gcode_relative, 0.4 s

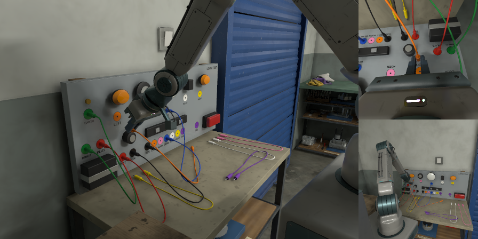R 651 202 205, 70 10 -70, -14 99 -1, 11. Base. Camera 8 620 453, 69 -66 -29, -69 -72 0

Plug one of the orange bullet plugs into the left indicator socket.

G91 G1 X21.3 Y4.6 Z26.2 A0.3 B0.4 C0.0 S0.0
